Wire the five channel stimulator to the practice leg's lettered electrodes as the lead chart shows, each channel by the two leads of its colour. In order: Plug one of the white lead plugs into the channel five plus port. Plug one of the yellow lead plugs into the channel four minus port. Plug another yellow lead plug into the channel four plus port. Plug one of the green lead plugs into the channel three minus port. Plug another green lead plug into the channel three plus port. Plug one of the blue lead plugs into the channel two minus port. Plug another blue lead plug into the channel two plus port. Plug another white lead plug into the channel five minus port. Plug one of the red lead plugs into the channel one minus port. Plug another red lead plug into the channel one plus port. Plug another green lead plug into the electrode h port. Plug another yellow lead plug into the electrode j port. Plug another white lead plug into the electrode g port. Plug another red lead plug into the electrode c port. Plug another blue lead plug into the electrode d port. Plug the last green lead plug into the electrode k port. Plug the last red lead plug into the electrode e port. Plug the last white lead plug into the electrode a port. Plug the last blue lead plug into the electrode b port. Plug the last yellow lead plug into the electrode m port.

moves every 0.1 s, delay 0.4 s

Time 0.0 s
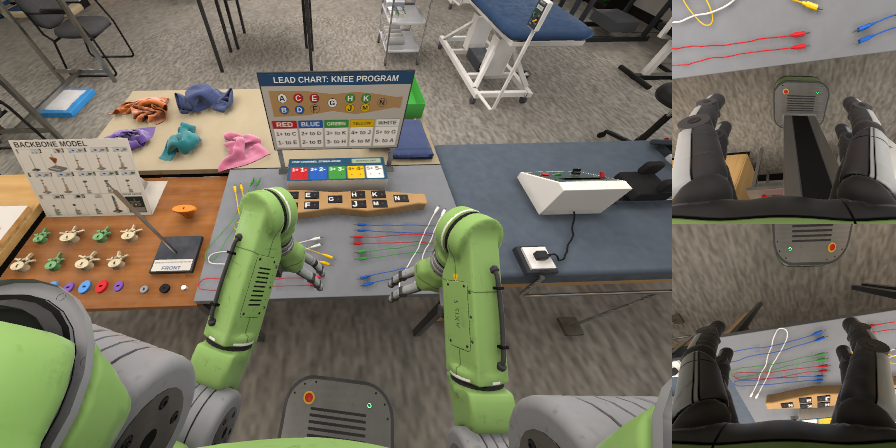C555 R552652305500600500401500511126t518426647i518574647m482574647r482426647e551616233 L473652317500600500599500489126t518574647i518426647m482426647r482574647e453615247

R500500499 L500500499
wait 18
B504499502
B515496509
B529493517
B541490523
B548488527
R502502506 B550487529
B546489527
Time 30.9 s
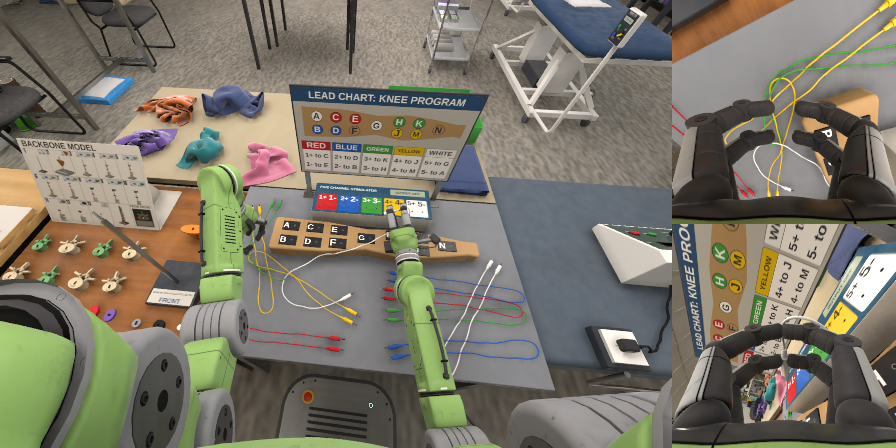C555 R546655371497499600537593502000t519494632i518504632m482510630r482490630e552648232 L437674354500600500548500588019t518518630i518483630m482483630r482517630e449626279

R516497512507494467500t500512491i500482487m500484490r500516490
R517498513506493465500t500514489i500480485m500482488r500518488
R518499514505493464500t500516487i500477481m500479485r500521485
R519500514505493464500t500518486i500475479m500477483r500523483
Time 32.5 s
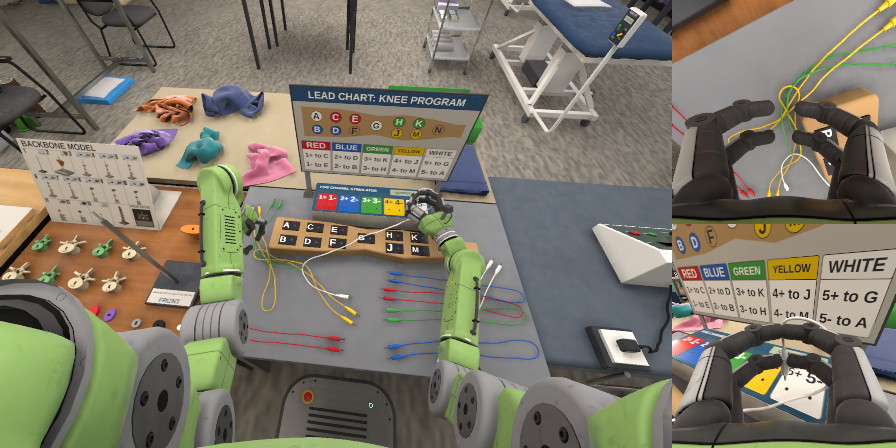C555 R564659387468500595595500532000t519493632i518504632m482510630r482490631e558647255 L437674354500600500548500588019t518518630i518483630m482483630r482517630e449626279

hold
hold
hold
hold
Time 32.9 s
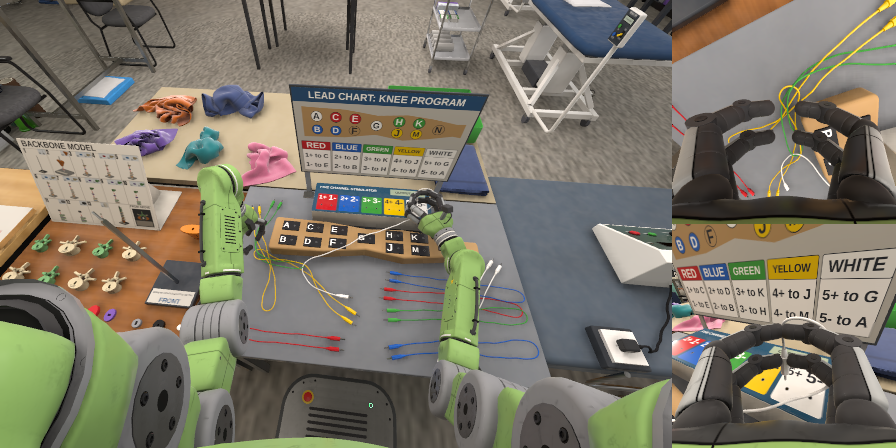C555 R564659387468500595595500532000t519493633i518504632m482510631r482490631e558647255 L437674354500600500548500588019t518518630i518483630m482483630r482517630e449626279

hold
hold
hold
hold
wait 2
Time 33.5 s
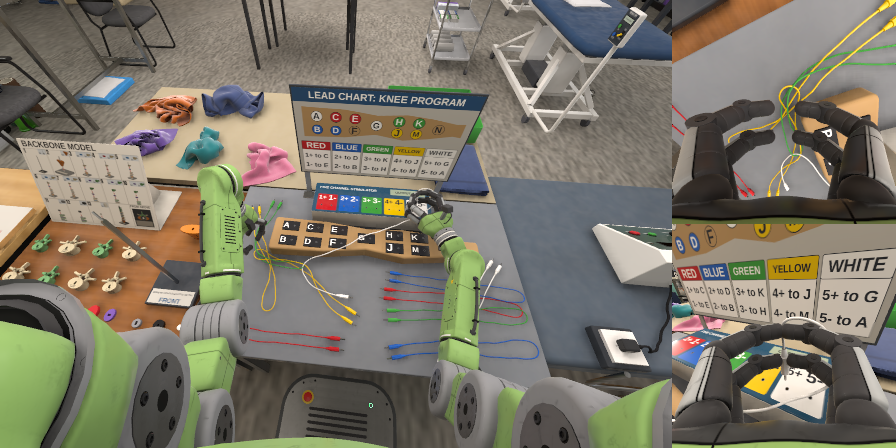C555 R564659387468500595595500532000t519493633i518504632m482510631r482490631e558647255 L437674354500600500548500588019t518518630i518483630m482483630r482517630e449626279

R500501500
R501503500
R501505500
R501505500
R500505500
R500505499
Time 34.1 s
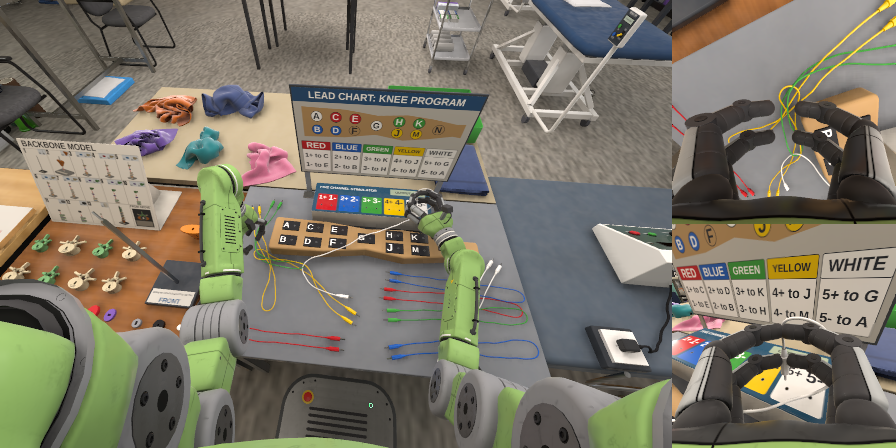C555 R564659387468500595595500532000t519493633i518504632m482510631r482490631e558647255 L437674354500600500548500588019t518518630i518483630m482483630r482517630e449626279

R500505499
R500504499
R500502499
R500501499
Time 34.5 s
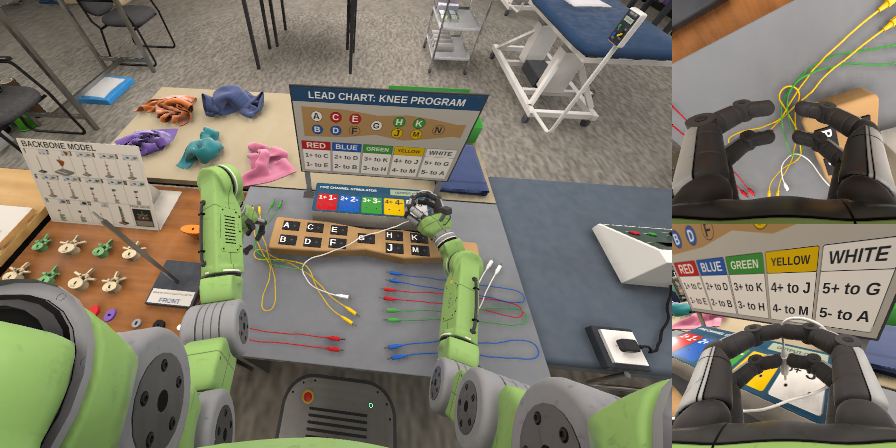C555 R564662387468500595595500532000t519493633i518504632m482510631r482490631e558647256 L437674354500600500548500588019t518518630i518483630m482483630r482517630e449626279

R500501499
R500502499
hold
R500501499
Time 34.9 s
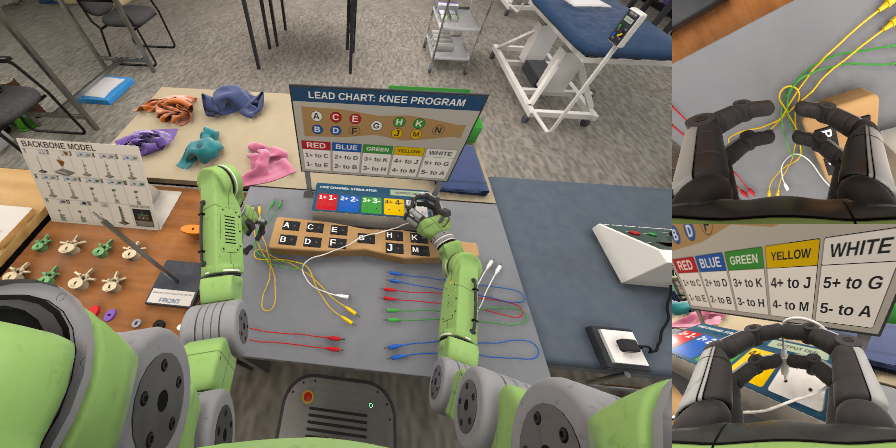C555 R564663387468500595595500532000t519493633i518504632m482510631r482490631e558647257 L437674354500600500548500588019t518518630i518483630m482483630r482517630e449626279

hold
R500501499
R500501499
R500501499
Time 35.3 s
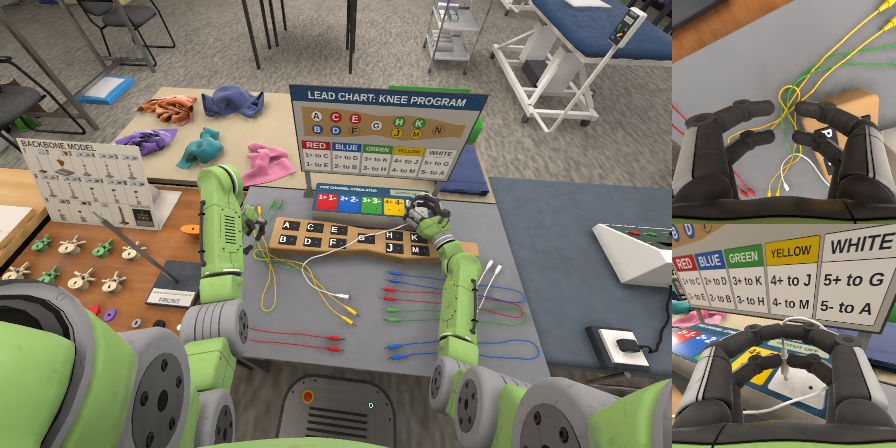C555 R564664387468500595595500532000t519493633i518504632m482510631r482490631e559647257 L437674354500600500548500588019t518518630i518483630m482483630r482517630e449626279

R500501499
R500502499
R500503499t500513490i500481486m500484489r500517489
Rt500515489i500479484m500481487r500519487
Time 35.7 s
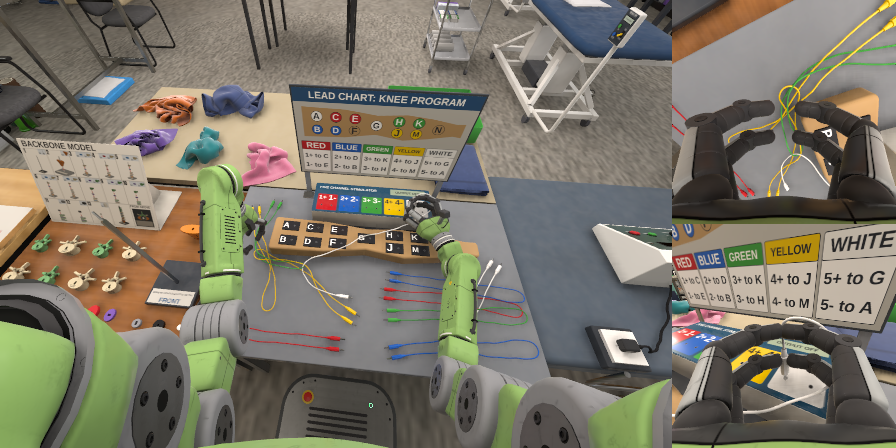C555 R564665387468500595595500532000t519493633i518504632m482510631r482490631e559647257 L437674354500600500548500588019t518518630i518483630m482483630r482517630e449626279

Rt500517487i500476481m500478485r500522485
Rt500518485i500474478m500476482r500524482
Rt500520483i500472475m500474479r500527479
R500504498t500521482i500471473m500472478r500528477
R500508498
R500511497
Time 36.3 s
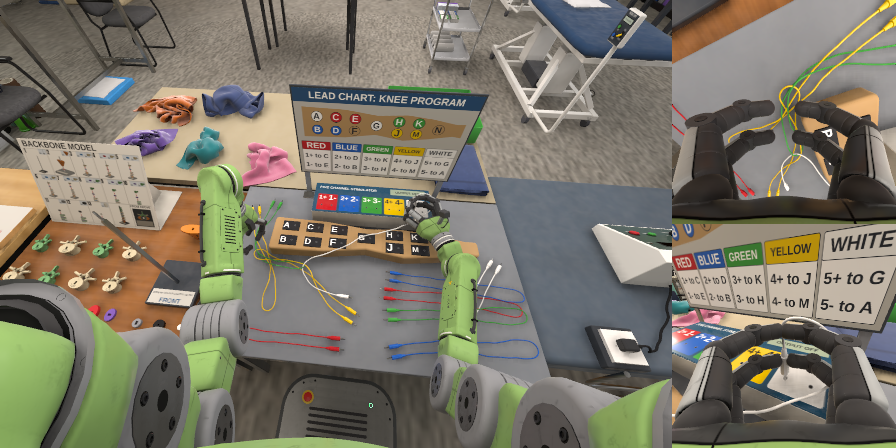C555 R564665388468500595595500532000t519493632i518504632m482510631r482490631e559647258 L437674354500600500548500588019t518518630i518483630m482483630r482517630e449626279

R500514496
R499517496
R499519496499500500500
R499520496
hold
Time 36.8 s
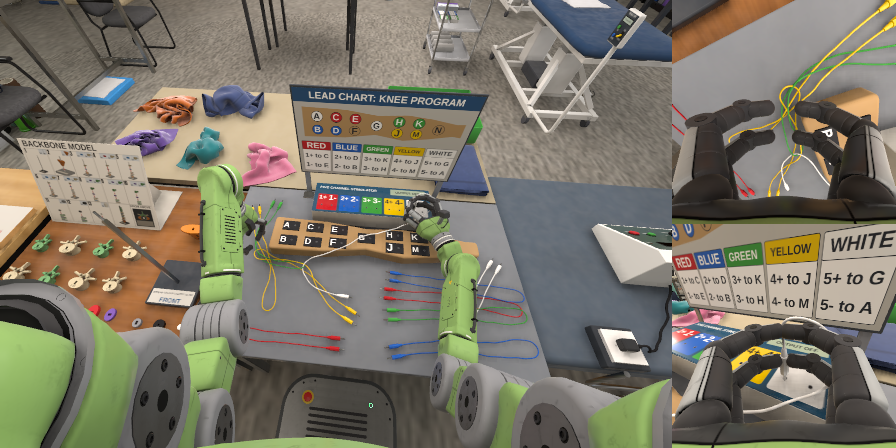C555 R564665388468499595595500532000t519494632i518504632m482510630r482490631e559646259 L437674354500600500548500588019t518518630i518483630m482483630r482517630e449626279

R500516497
R500510498
R499506499
R499504500
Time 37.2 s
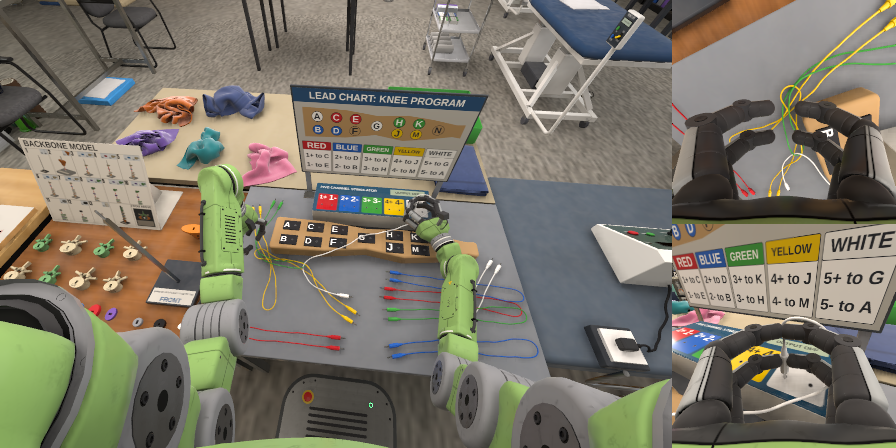C555 R565666389468498595595499532000t519494632i518504632m482510630r482490630e560646260 L437674355500600500548500588019t518518630i518483630m482483630r482517630e449626281

R500503500
Rr500528478
R500503498
hold
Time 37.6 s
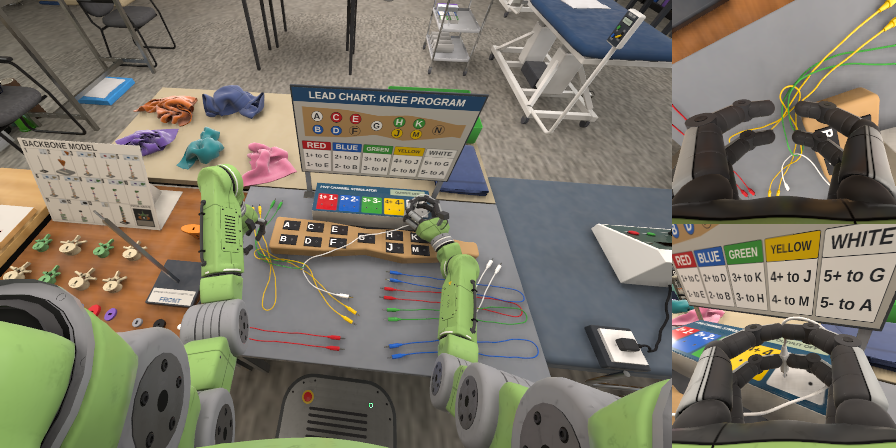C555 R565666388468499595595499532000t519494632i518504632m482510630r482490630e559646259 L437674354500600500548500588019t518518630i518483630m482483630r482517630e449626280

hold
R499500499
R499498498
R500494499
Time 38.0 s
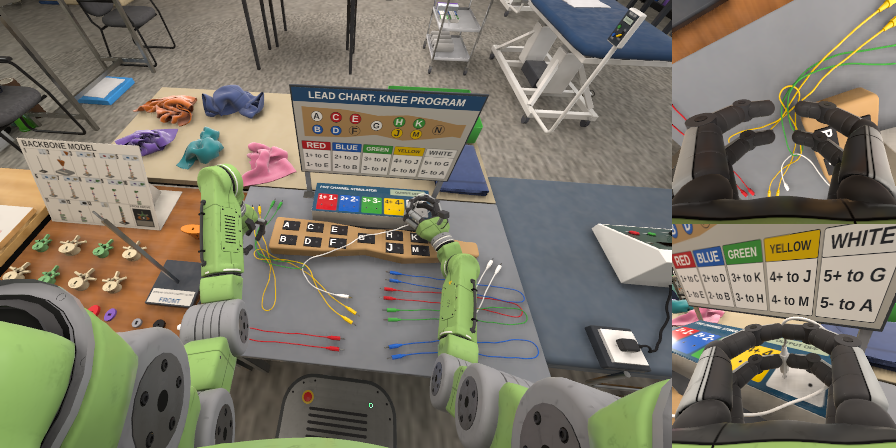C555 R564666388468500595595500532000t519494632i518504632m482510630r482490630e559646258 L437674354500600500548500588019t518518630i518483630m482483630r482517630e449626279

R500491499t500520483i500472475m500474480r500526480
R500490499t500516487i500476481m500479485r500522485
R500491498t500513490i500481487m500484490r500517490
R500492499t500512491i500483488m500486491r500515491
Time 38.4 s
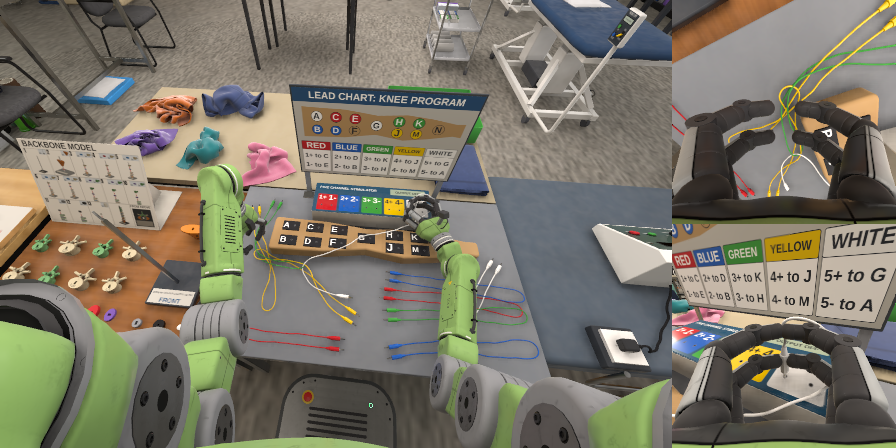C555 R564666387468500595595500532000t519494632i518504632m482510630r482490630e559647257 L437674354500600500548500588019t518518630i518483630m482483630r482517630e449626279

R500494499
hold
hold
R500499499
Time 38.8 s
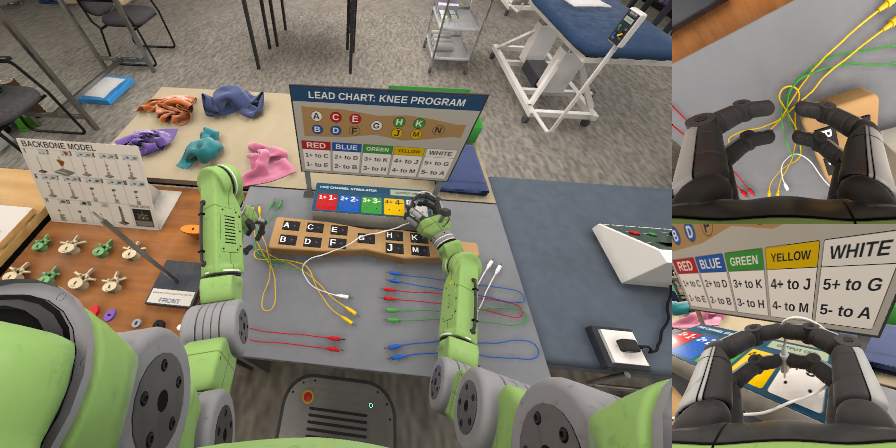C555 R564662387468500595595500532000t519493633i518504632m482510631r482490631e558647256 L437674354500600500548500588019t518518630i518483630m482483630r482517630e449626279

hold
hold
hold
hold
R499499498
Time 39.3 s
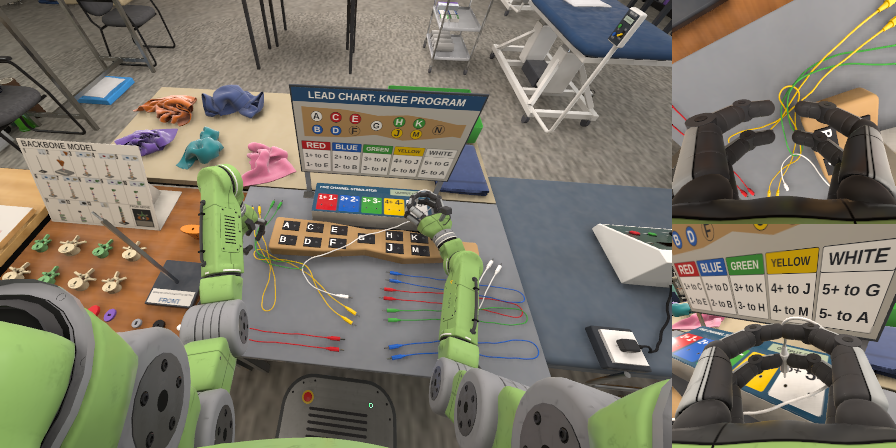C555 R564661387468500595595500532000t519493633i518504632m482510631r482490631e558647256 L437674354500600500548500588019t518518630i518483630m482483630r482517630e449626279

hold
hold
hold
hold
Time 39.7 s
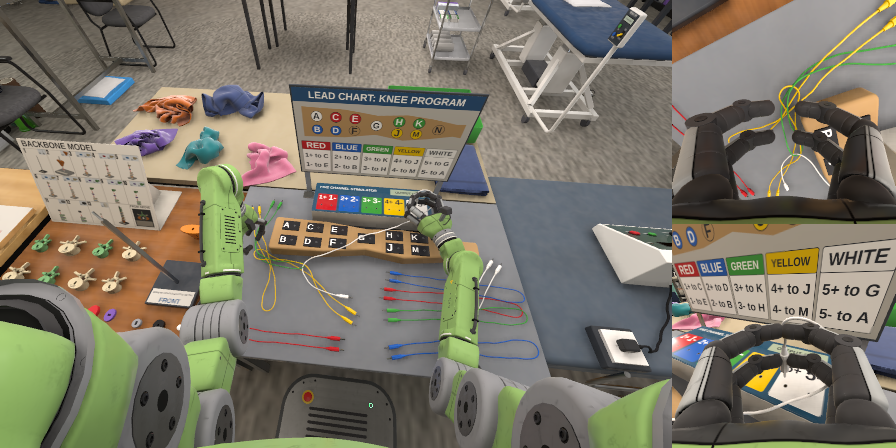C555 R564661387468500595595500532000t519493633i518504632m482510631r482490631e558647256 L437674354500600500548500588019t518518630i518483630m482483630r482517630e449626279

hold
hold
hold
hold
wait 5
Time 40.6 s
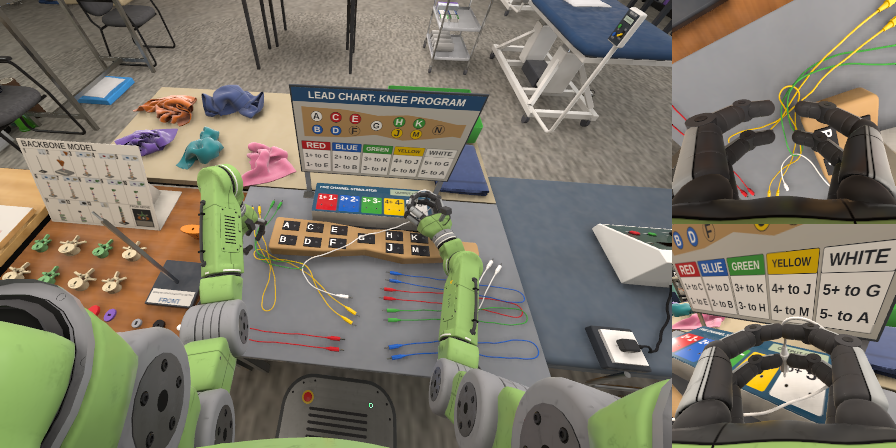C555 R564661387468500595595500532000t519493633i518504632m482510631r482490631e558647256 L437674354500600500548500588019t518518630i518483630m482483630r482517630e449626279

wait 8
R500500499
R501502500
R501504500
R501505499
R501506498
R500505499
R500503499
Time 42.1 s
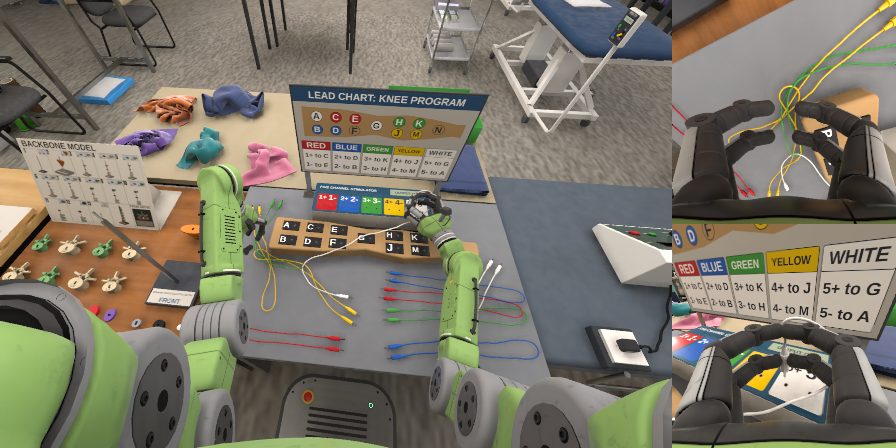C555 R564662387468500595595500532000t519493633i518504632m482510631r482490631e558647256 L437674354500600500548500588019t518518630i518483630m482483630r482517630e449626279

R500502499
R500502499
R500502499
R500501499
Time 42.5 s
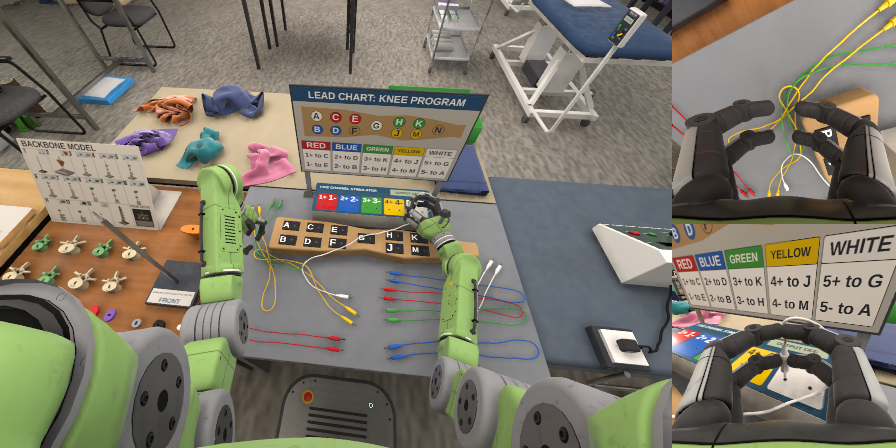C555 R564664387468500595595500532000t519493633i518504632m482510631r482490631e559647257 L437674354500600500548500588019t518518630i518483630m482483630r482517630e449626279

R500501499
hold
R500501500
hold
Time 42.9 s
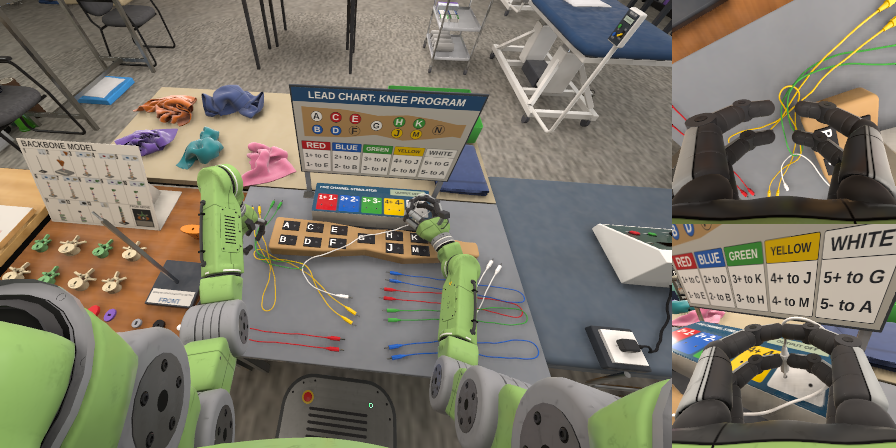C555 R564666387468500595595500532000t519493633i518504632m482510631r482490631e559647257 L437674354500600500548500588019t518518630i518483630m482483630r482517630e449626279

R500501499
R500502498
hold
R500502499
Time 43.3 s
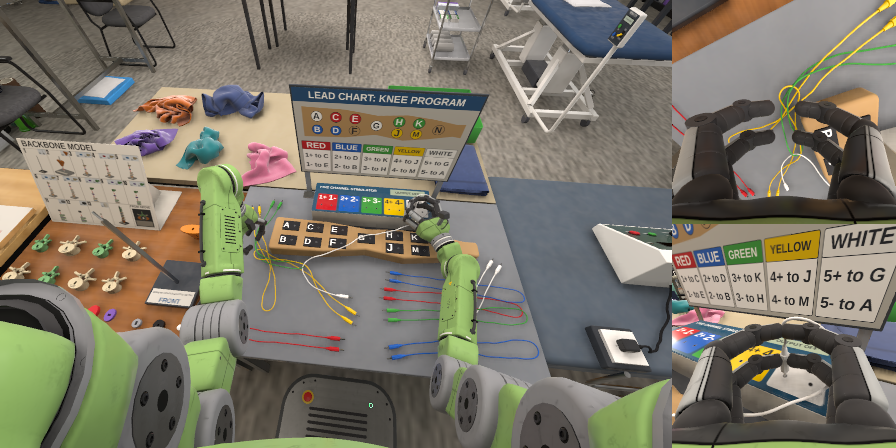C555 R564666387468500595595500532000t519493633i518504632m482510631r482490631e559647257 L437674354500600500548500588019t518518630i518483630m482483630r482517630e449626279

R500502499t500514490i500480486m500482489r500517489
Rt500516488i500478483m500480486r500520486
Rt500517486i500476480m500477484r500523484
Rt500519484i500473477m500475481r500525481
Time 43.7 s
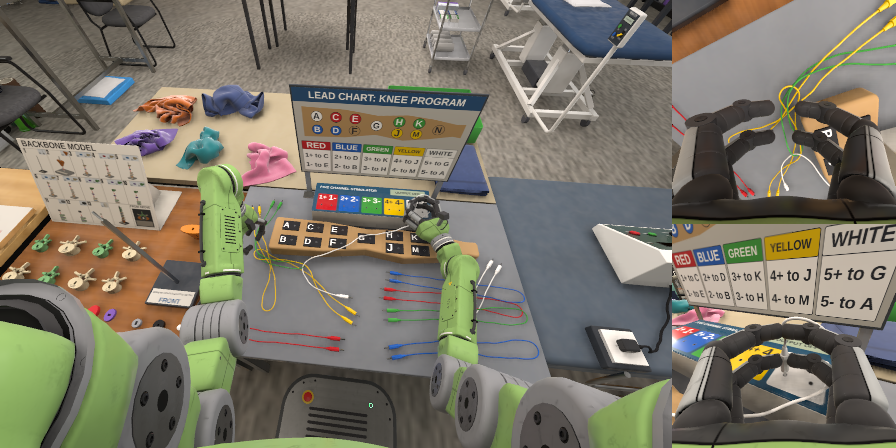C555 R564667387468500595595500532000t519493633i518504632m482510631r482490631e559646258 L437674354500600500548500588019t518518630i518483630m482483630r482517630e449626279

Rt500521482i500471474m500473478r500527478
R500502498t500521481i500471473m500472477r500528477
R500506497
R500509496
R500512496
R500512496
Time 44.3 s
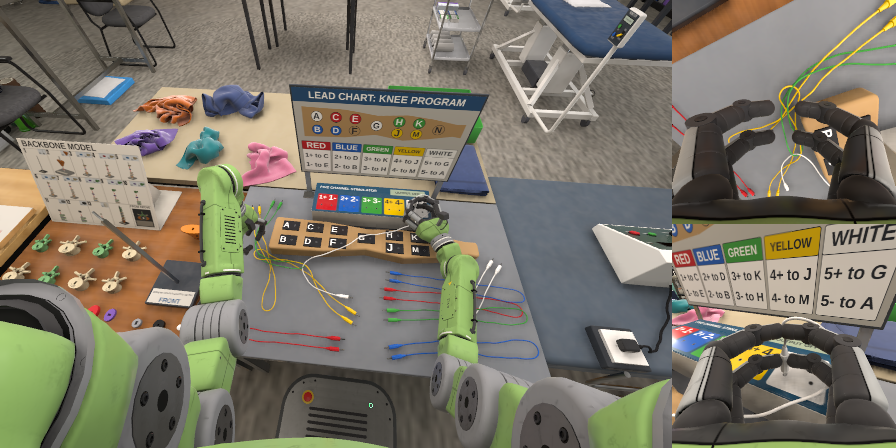C555 R564667388468500595595500532000t519493633i518504632m482510631r482490631e559646258 L437674354500600500548500588019t518518630i518483630m482483630r482517630e449626279

R500513495
R500514495
hold
R500512495
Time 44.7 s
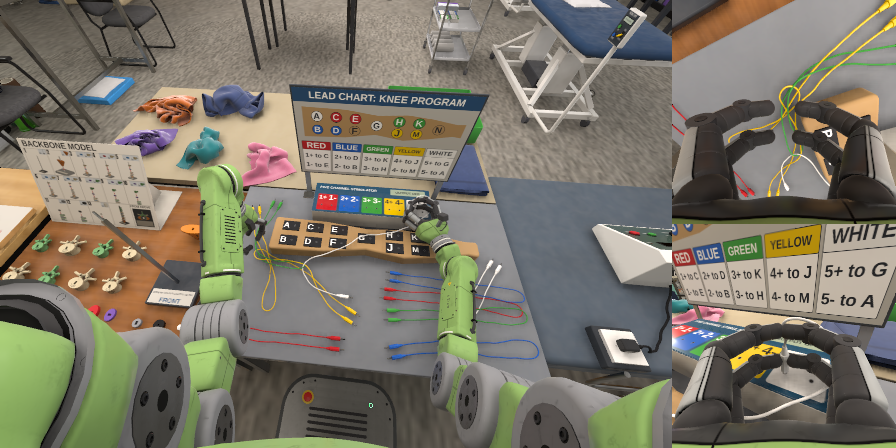C555 R564668388468499595595499532000t519493633i518504632m482510631r482491631e559646259 L437674354500600500548500588019t518518630i518483630m482483630r482517630e449626279

R500507496
R501502498
R501500498
R501499498
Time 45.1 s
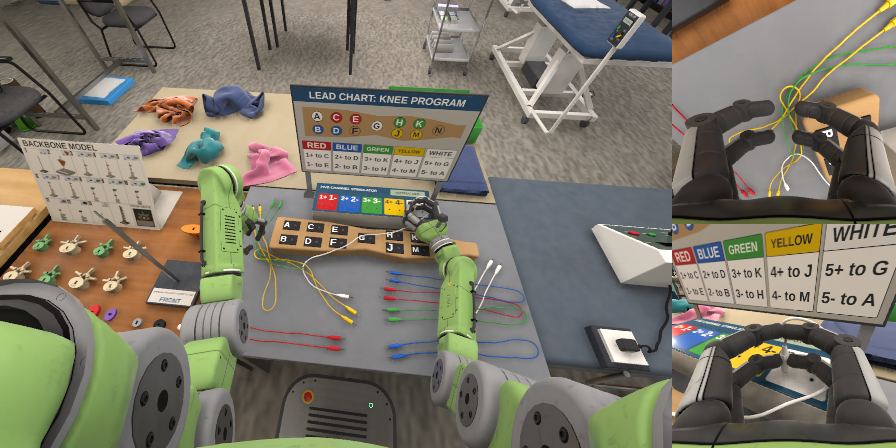C555 R565669388468498595595499532000t519493633i518504632m482510631r482491631e560646260 L437674354500600500548500588019t518518630i518483630m482483630r482517630e449626280

hold
Rm500472478
hold
hold
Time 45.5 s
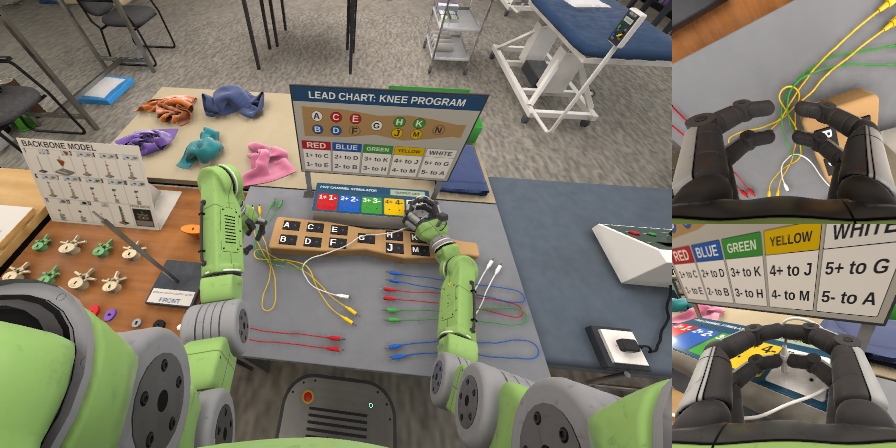C555 R564668388468500595595500532000t519493633i518504632m482510630r482490631e559646259 L437674354500600500548500588019t518518630i518483630m482483630r482517630e449626279

R500497497
R500494497
R501491498m500472477
R501488498
R501487498
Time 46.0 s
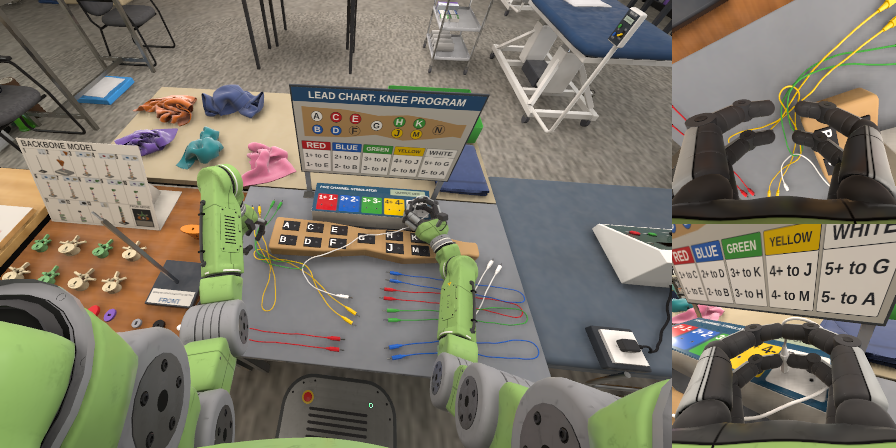C555 R564668387468500595595500532000t519493633i518504632m482510631r482491631e559646258 L437674353500600500548500588019t518518630i518483630m482483630r482517630e449626278

R500490498
R500492499t499519484i500474478m500476482r500524482
R500495500t499515488i500479484m500481487r500519487
Rt500512491i500483488m500485491r500514491
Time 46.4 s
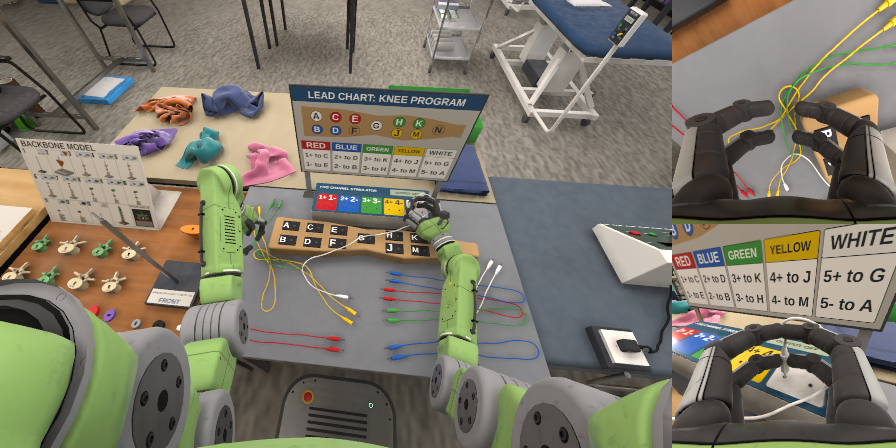C555 R564665387468500595595500532000t519493633i518504632m482510631r482491631e559647257 L437674353500600500548500588019t518518630i518483630m482483630r482517630e449626278

hold
hold
Rr500515491
hold
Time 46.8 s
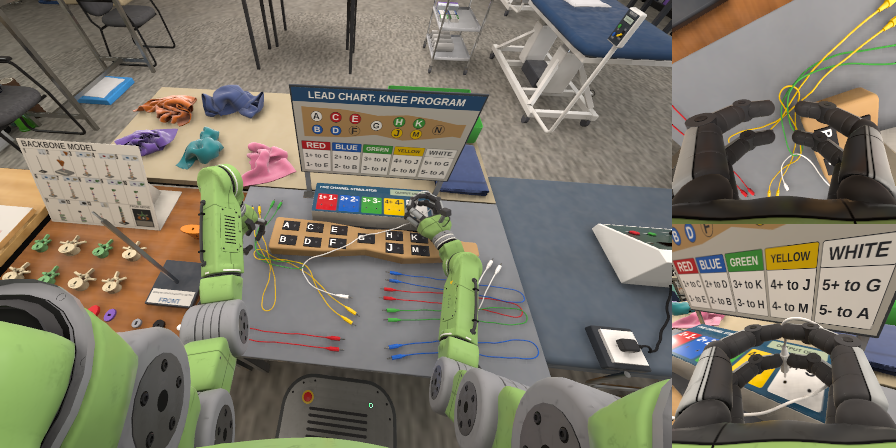C555 R564663387468500595595500532000t519493633i518504632m482510631r482491631e559647256 L437674354500600500548500588019t518518630i518483630m482483630r482517630e449626279

hold
hold
hold
hold
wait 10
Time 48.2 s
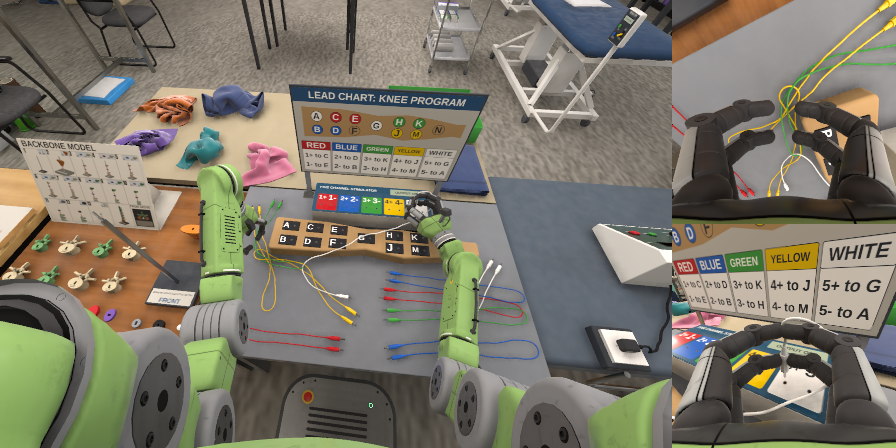C555 R564663387468500595595500532000t519493633i518504632m482510631r482490631e559647257 L437674354500600500548500588019t518518630i518483630m482483630r482517630e449626279

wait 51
R499500500
R499502501
R499504501
R500505500
R500505499
R500503499
R500502499
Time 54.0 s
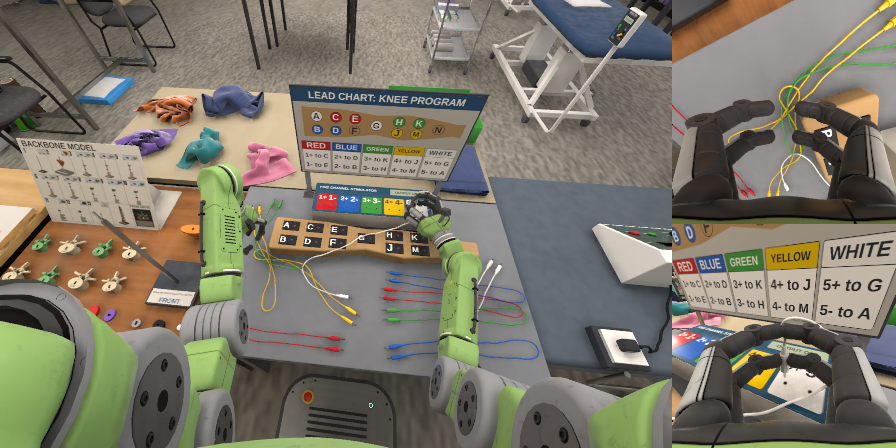C555 R564663388468500595595500532000t519493633i518504633m482510631r482490631e559647257 L437674354500600500548500588019t518518630i518483630m482483630r482517630e449626279

R500502499
R500502499
R500501499
R500501499
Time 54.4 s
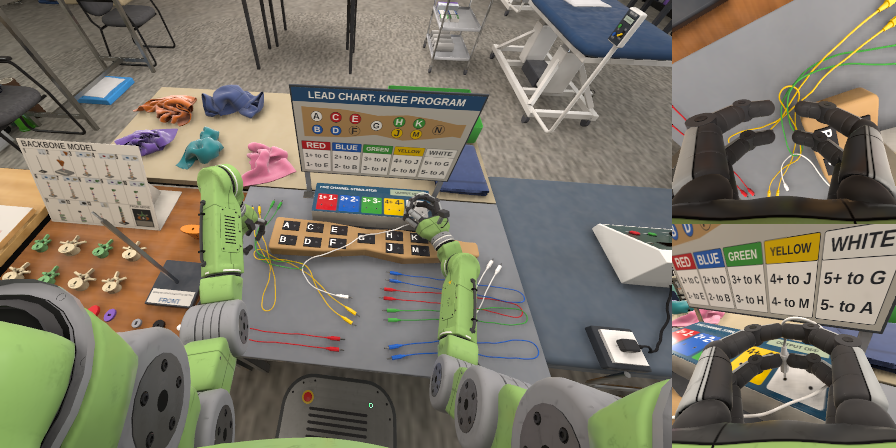C555 R564665388468500595595500532000t519493633i518504633m482510631r482490631e559646258 L437674354500600500548500588019t518518630i518483630m482483630r482517630e449626279

R500501499
R500501499
R500502499
Rt500513490i500482486m500484490r500516490
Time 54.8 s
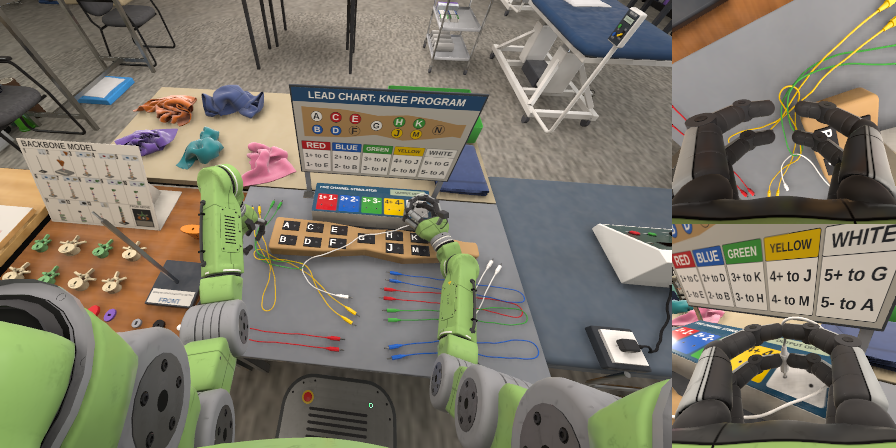C555 R564666388468500595595500532000t519493633i518504633m482510631r482490631e559646258 L437674354500600500548500588019t518518630i518483630m482483630r482517630e449626279

R500502499t500515488i500479483m500482487r500519487
R500503499t500517487i500476481m500479485r500522485
Rt500519485i500474478m500476483r500524483
R500503499t500520483i500472475m500474480r500526480
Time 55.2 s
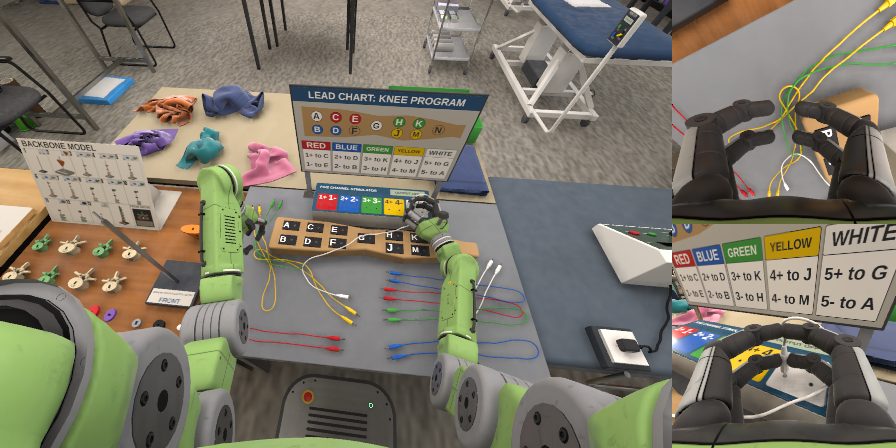C555 R564667388468500595595500532000t519493633i518504633m482510631r482490631e559646258 L437674354500600500548500588019t518518630i518483630m482483630r482517630e449626279

Rt500522481i500470472m500472477r500528477
hold
hold
hold
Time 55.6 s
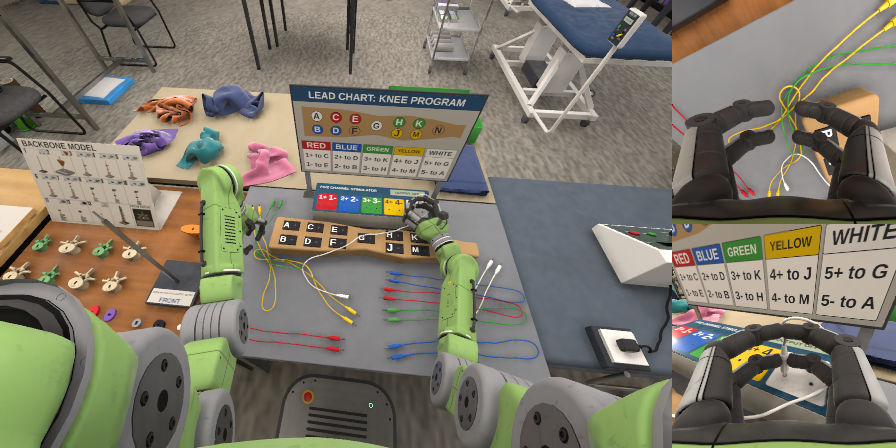C555 R564667388468500595595500532000t519493633i518504633m482510631r482490631e559646259 L437674354500600500548500588019t518518630i518483630m482483630r482517630e449626279

R500507498
R500511497
R500512497
R499513496
R499514496
R500512497r500528477
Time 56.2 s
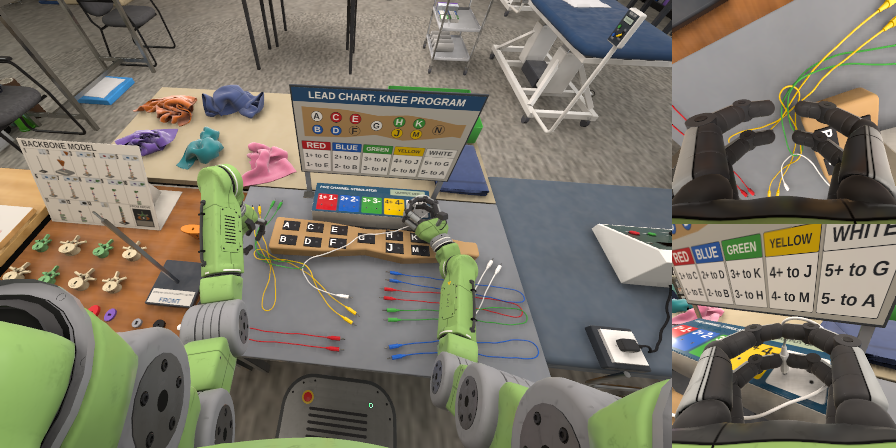C555 R564668388468499595595500532000t519493633i518504632m482510631r482490631e559646259 L437674354500600500548500588019t518518630i518483630m482483630r482517630e449626279

R500512496
R500511496
R500506497
R500502498
